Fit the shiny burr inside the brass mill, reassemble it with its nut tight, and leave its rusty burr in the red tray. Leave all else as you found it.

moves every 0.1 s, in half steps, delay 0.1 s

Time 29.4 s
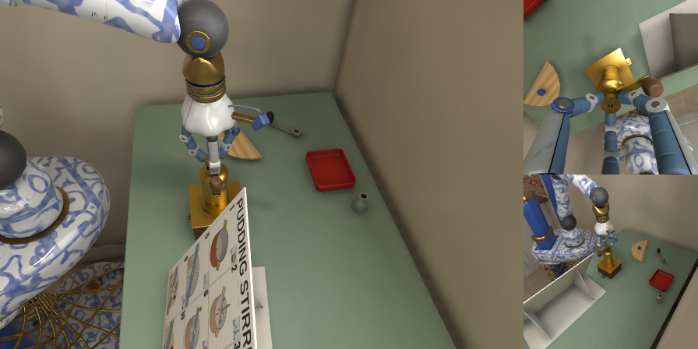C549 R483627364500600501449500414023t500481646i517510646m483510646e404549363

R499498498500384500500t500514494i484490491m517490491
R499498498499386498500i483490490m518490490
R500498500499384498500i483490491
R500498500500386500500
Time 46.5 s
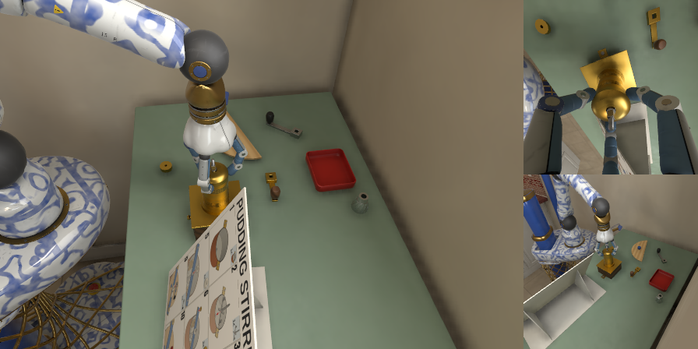C549 R483638364500600500577500436049t500468646i528517646m472516646e407550364

Ri484490494
Rt500513496
R500498500
R500486500
R500468500
R500440500
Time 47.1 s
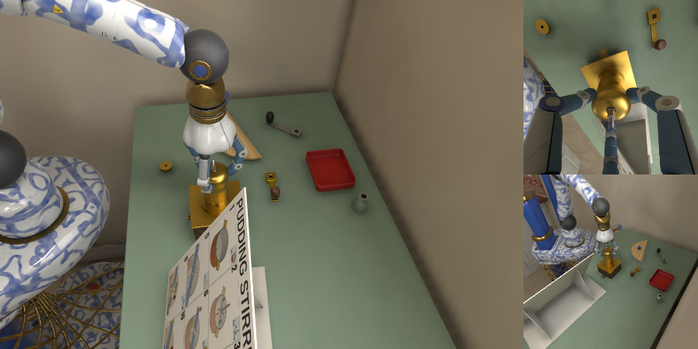C549 R483636364500600500577500436049t500468646i528517646m472516646e406549364

R500418500
R502414499500504500500
R508422499500510500500
R534450500500514500500
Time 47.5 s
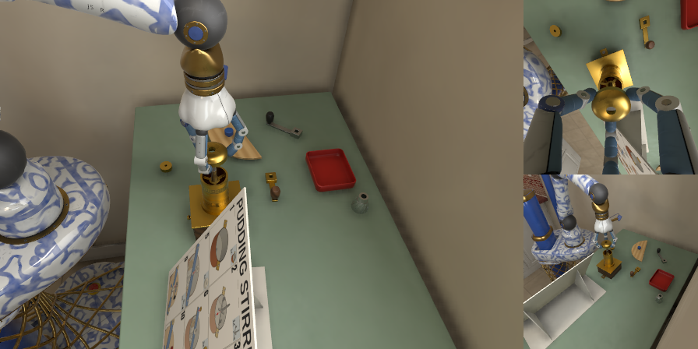C549 R484618364500600500575500434049t500468646i528517646m472516646e403549364

R565476496498518501500
R595498495498522501500e592534500
R610512496500522500500
R617524493502524499500
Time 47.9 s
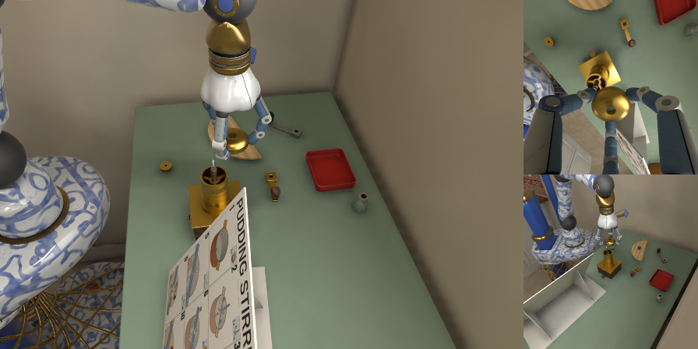C549 R499615363500600500566500425049t500468646i528517646m472516646e422556364

R614538494499526498500
R599564496499528498500
R578586497499528498500
R553604499500528496500
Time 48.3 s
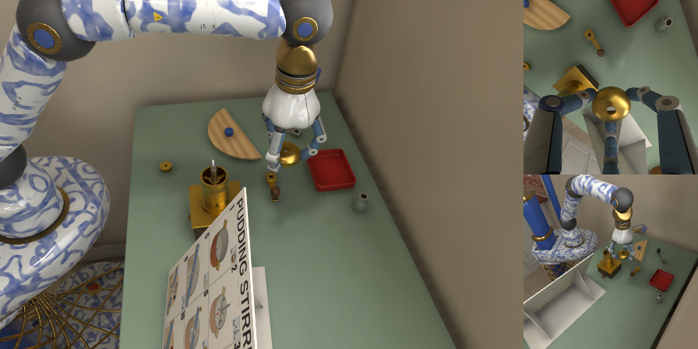C549 R521626362499600500550501413049t500468646i528517646m472517646e443571365

R532616498500528496500
R513620499499524498500
R504622500499524498500
R500614500499522498500i485489494
